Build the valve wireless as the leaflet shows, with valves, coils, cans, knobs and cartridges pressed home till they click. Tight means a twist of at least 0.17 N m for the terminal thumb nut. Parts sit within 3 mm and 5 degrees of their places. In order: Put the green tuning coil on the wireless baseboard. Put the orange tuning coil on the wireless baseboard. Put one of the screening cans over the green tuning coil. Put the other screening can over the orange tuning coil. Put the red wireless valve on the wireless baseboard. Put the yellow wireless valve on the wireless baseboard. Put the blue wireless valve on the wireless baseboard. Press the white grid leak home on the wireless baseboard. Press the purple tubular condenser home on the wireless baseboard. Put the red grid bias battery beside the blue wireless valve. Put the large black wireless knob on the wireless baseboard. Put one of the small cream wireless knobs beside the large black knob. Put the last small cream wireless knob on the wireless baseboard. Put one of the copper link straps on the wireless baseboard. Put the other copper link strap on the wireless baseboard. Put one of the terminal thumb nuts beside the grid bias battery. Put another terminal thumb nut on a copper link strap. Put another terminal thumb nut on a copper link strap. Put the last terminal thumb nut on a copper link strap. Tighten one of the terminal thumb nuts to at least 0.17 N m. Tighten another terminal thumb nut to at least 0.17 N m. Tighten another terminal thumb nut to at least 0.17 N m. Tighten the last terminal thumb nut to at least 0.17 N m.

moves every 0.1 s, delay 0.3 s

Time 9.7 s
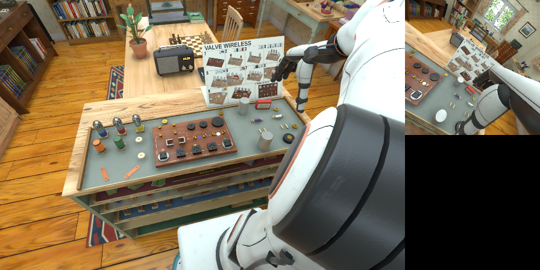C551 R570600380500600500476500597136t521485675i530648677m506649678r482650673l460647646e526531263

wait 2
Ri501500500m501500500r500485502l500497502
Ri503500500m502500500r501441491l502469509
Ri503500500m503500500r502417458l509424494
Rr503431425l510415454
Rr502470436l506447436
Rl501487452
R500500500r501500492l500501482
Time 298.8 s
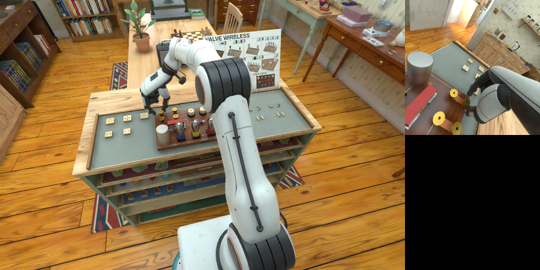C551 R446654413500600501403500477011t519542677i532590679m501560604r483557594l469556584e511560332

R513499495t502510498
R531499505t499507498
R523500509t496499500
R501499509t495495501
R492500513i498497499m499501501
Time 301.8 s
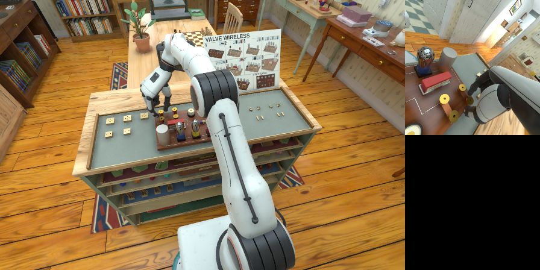C551 R449654412499600501427500432014t522541677i531593678m500560604r483557594l469556584e506574342

hold
R502499498500499500500
R502499497500498500500
hold
hold
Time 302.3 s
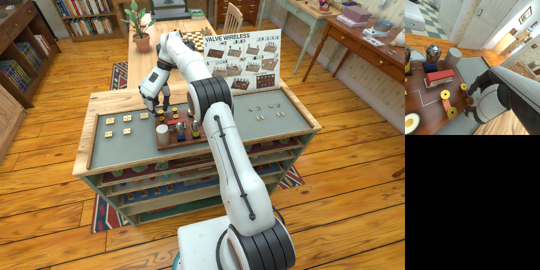C551 R449655412500600500433500426014t522541677i531593678m500560604r483557594l469556584e505579344

Rt500503500i498504500m501501502r501500500
Rt500506500i498498500
Ri499493500
Rt499502500i499493500
Rt499500499i499491499
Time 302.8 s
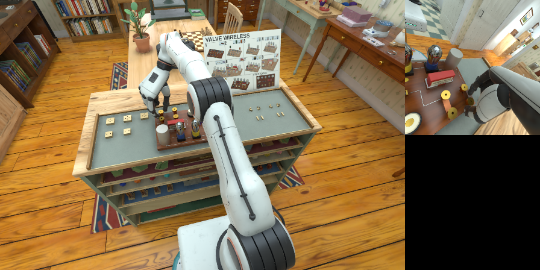C551 R449655411500600500434500425014t522543677i531595678m501561604r484557594l469556585e504579343

Rt500500499i500491499
Rt500504499i499501499
Rt501509498i500498498m500501499r500501498l501500498
Rt501510498i500498498m500501497r500500496l501500497
Rt501510498i500496499m499500496r500500496l501500496
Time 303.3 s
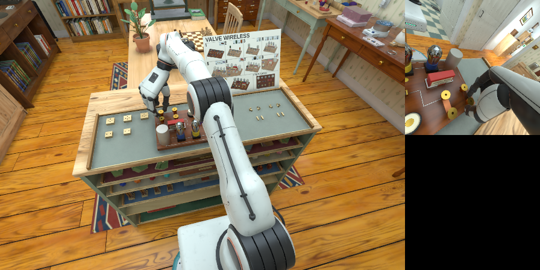C551 R449655411500600500434500425009t521544677i531588679m501561604r484557594l469556585e505579343

Rt501510498i500496499m499500496r500500496l501501497
Rt501510497i500495498m500500496r500501496l501501497
Rt501511497i500494498m500500496l501501497
Rt501512497i498493498m501501497r500501497
Rt501513496i497492497m502501497r500501497l501500498
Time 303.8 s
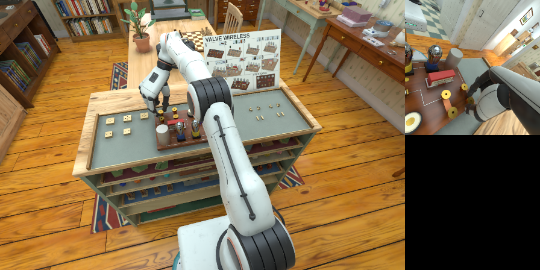C551 R449655411500600500434500425006t522547677i531588677m501562600r485557589l469556580e505579343

Rt501514496i496491497m503501497r500502498
Rt501515495i497491497m503500498r500502498l501500499
R500499498500505500500t502515495i498490497m503500498r500501498l501501499
R499499499500512500500t503516495i499489497r500501498
R499499499500515501500t503517495i499488497m502500499r500501498l500501499
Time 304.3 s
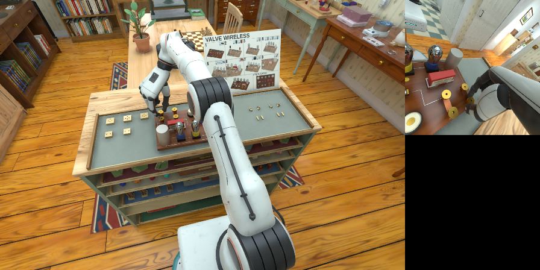C551 R449655411500600500434500425005t521548676i528587676m504563595r485558585l469557577e505579343

R500499499500516501500i499488496m501500499r500501498l500500499
R500499499501516501500t504519494i500487495m501501498
R499499499501516501500t505520494i500485495r500501498l501500499
R500498499501516501500m501501498r500501498l501501498
R500498499501517501500t505522493i500484495m501500498r500501498
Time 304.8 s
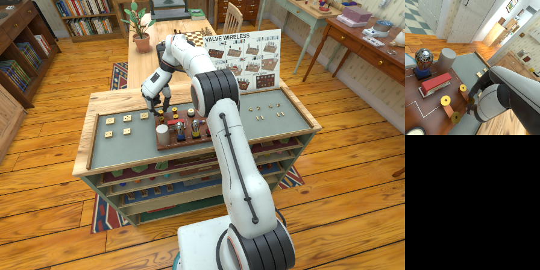C551 R450655411501600499418500442005t518548676i526586677m508563593r485560583l469558575e507572340

R500499500501517501500i500483494
R500499500501516501500t506523493r500501499l500500499
R500498500501516501500i501482494
R500498501501516501500
R500499501501516500500
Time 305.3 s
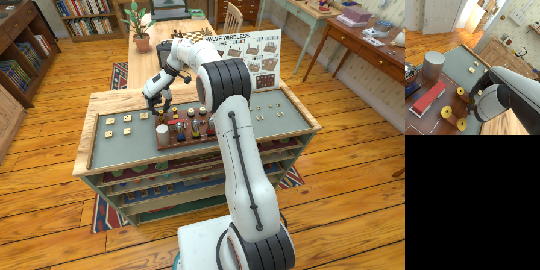C551 R450655411501600499405500470005t517548676i524586676m509563590r486561580l469559573e511561333

R500499501501515500500
R501499501501514501500
R501499501502514501500
R501499501502515500500
R501499502501514500500
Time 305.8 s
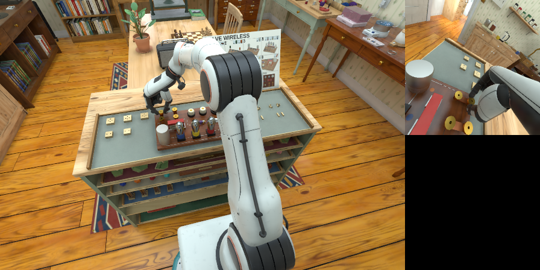C551 R449655411500600499400500497005t515548676i524586676m509563590r486561580l469559572e513554327

R501499502501514500500
R502499502501514500500
R502499502502514500500
R502499503502514500500
R502498503501510500500
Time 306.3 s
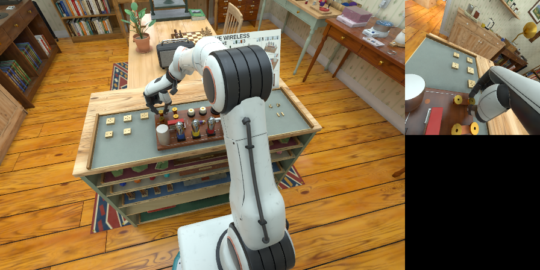C551 R449655411500600499403500523005t514548676i524586677m509563590r486561580l469559572e515549320

hold
hold
R501499500500500500500
hold
hold
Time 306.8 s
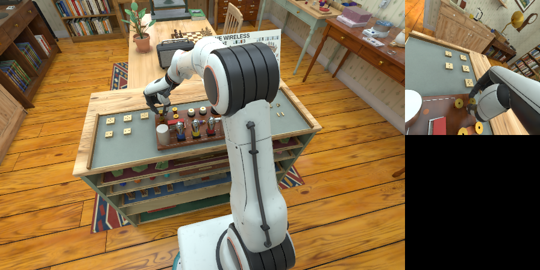C551 R449655410500600499408500538004t517549676i524585676m509563590r486561580l469559572e515546316

Rt505522492m500501499r500500499
R501499499500500500500
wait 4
R501499499
hold
hold
hold
Rt503514496i501489496
Rt501503499i500497499
Rt500499500i500501500
Rt500499500i500501500
Rt500499500i500502500
Rt501498500i500502500
Rt501497500i500504500
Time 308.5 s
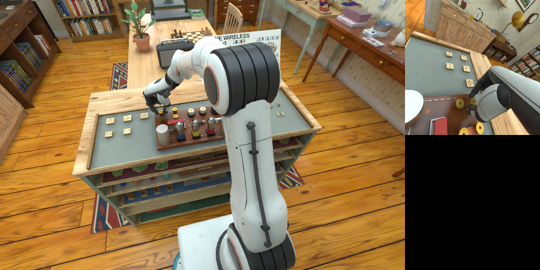C551 R449655410500600498407500538006t515548676i524586676m509564589r486561579l469559572e515545316

Ri500504500
Rt501496500m500499503r500499502l500499502
Rt503495500i499502501m500499508r500500505
Rt504495500m500499508r500498505l501497507
Rt503497501i498501501m500499506r500495506l501499505
Rt502498501i499501501m500500503r500497506l502497505
Rm500500503r500498505l501498504
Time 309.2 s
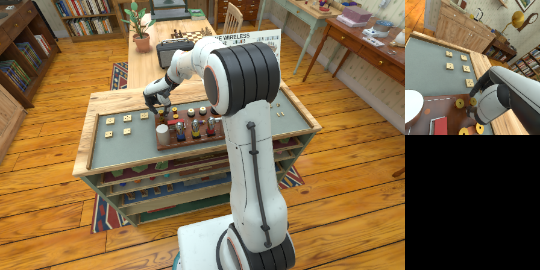C551 R449655410500600498407501538013t517543676i524592676m509564591r486560581l468558573e515545315

Rt501500500m500500503l501499504
R501499500501496500500m500500503r500500503
R502498503502481500500m500500503l501501502
R503498506501466500500m500500503r500501502l500501502
R503500505500460500500i499500500m500500503r500501502
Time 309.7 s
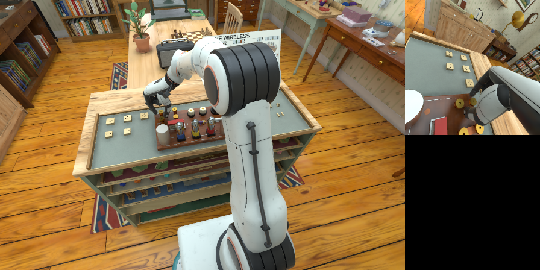C551 R449655409500600498407501538018t521539677i522595678m509562600r486556590l470555582e515545315

R501500501499458500500m500500503l500500501
R500499499499459500500
R501499499499460499500
R501500499498462499500
R500500499498466499500
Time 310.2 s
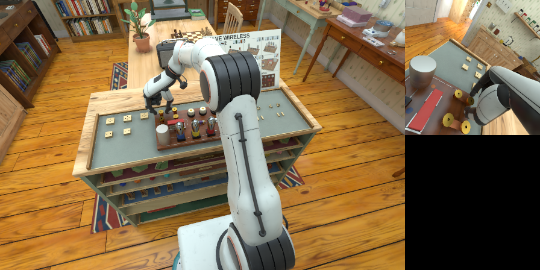C551 R449655411500600501402500479018t521539676i521595678m509562604r486557594l470556585e512557329

R500501499498479499500
hold
R501500499
R501499499499500499500
R501499499
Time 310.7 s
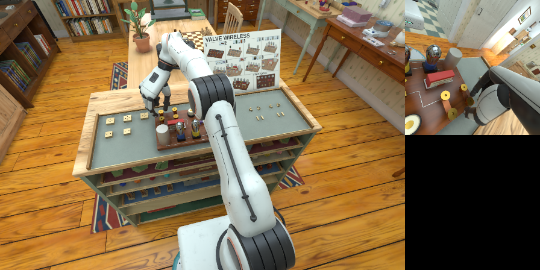C551 R449654411499600501433500425018t521539676i521595678m509562605r486557594l470555585e505577343

hold
hold
hold
R500499500
R500500501500501500500t500502500i500496499
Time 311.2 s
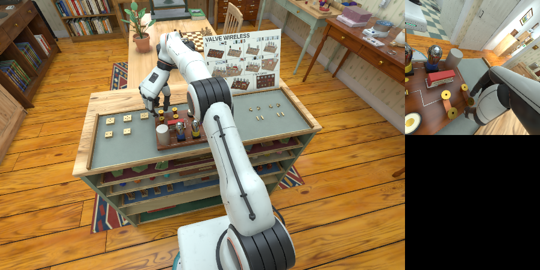C551 R449655411500600500434500425018t521539676i521595678m509562605r486557594l470555585e505579344

R501500500t501508500i501490500
Rt500511500i501487500
Rt500504500i500496500
Rt501505498i501494497m500500499r500500499l500500499
Rt502515495i503485494m500499495r500500496l501500496
Rt502523492i504477491
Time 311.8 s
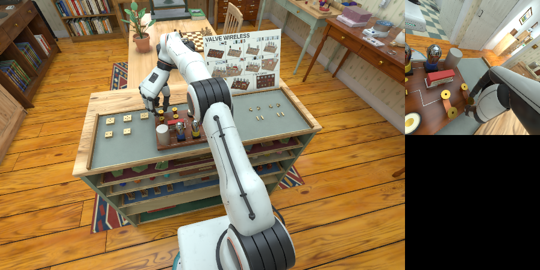C551 R449655411500600500433500425010t522544677i522588679m509562605r486557594l470555585e504579344

Rm500500495r500500496l501501496
R501498499500501500500t503523493i504477492m500500495r500500496l501501496
R501498499500507500500r500500496
R501498499501513500500m500500496r500501496l500501497
R501498499501516501500i502478492m500500496r499501496l500501497
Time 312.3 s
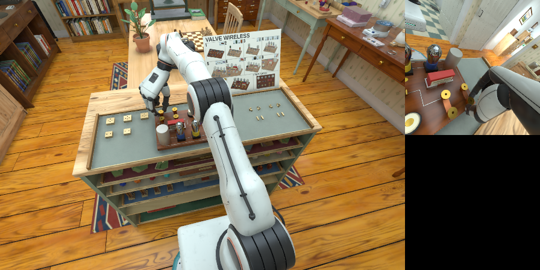C551 R449655411500600500434500425006t521547676i522586677m509562600r486557590l470556581e504579344

R501498499500517501500
R502498500500516501500t506523492m500500496r499501496l500501497
R501498500501516501500
R501498499501516501500m500501497r500502497l500501498
R502498498501516501500
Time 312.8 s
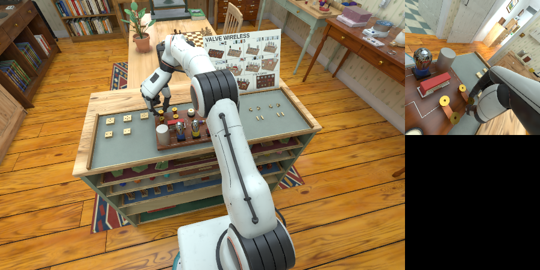C551 R449655411501600499418500442006t519546676i523586678m510562594r486558583l470558576e508571340

R502498499501516500500t508523493m500502498r500502499l500501499
R502498499501516500500
R502498499501516501500
R502498499501516501500
R502498499501515500500
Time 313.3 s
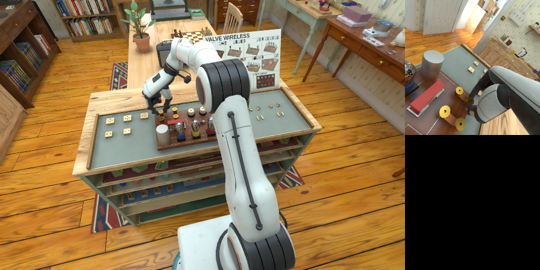C551 R449655412501600499405500469006t518547676i522585677m510563590r486560580l469559573e511561333

R502499499501514500500
Rt511522493
R502498500501503500500
hold
Rt513523493i503479493
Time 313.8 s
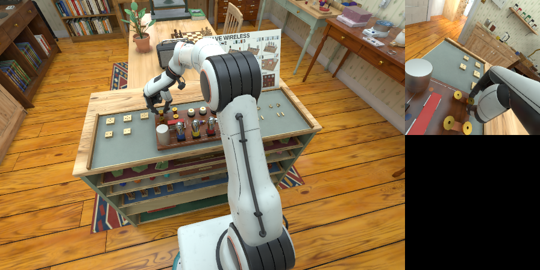C551 R449655412500600499400500497006t517547676i523585677m510564589r486560580l469560573e514554326

R501499499500500500500
hold
hold
hold
Rt513523492
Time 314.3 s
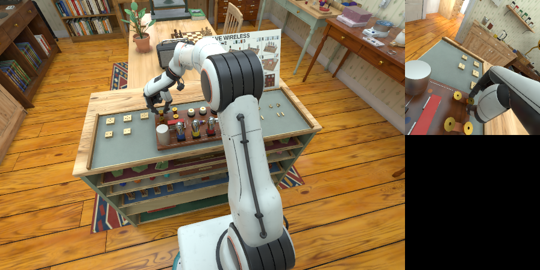C551 R449655412500600499400500499006t517547676i523585678m510564589r486560580l469560573e514553326

Rt510517495i501484495
Rt503506499i500495499
Rt500499500i500501500
Rt500499500
Rt501498500i500502500
Rt501498500i500502500
Rt501495500i499505500m500499502r500499502l500499502
Rt502495500i499506499m500500503r500496504l500500504
Rt503496501i499504500m499498510r500498508l501498505
Ri499502500m499499506r500499506l502497508
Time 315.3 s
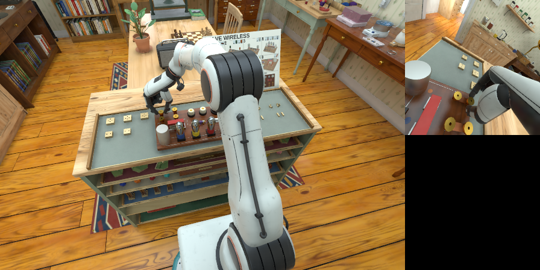C551 R449655411500600499400500499011t517544676i523589678m510564589r486560580l469560573e514553326

Rm499499509r500500504l501497506
Rt501500500m500500508r500500503l501498504
Rr500500503l500500503
Rr500500503
Rm500500502r500500503l500500502
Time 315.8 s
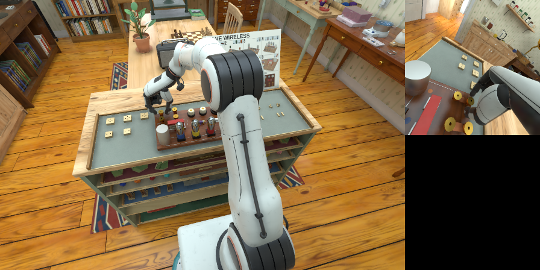C551 R449655411500600499400500499018t520539677i522595678m509562598r486557588l470556581e514553326

R501497499r500500503
R501491499
R501484498500499500500
R503481493500493500500
R505483487501488500500t501503500i500498500
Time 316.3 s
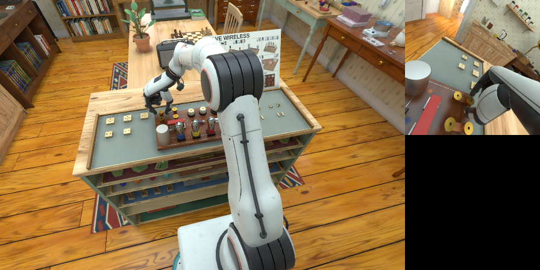C551 R449655411500600499400500499017t521539677i522595678m509561605r486557593l469556585e514553326

R505490484500486500500t501505500i500496500
R504498484499488500500t500505500i500496500
R503503491499493500500i500495500
R502503496t500503499i500496499m500500499r500500499l501500499
Rt501511497i501489497m500500496r500500496l501501497
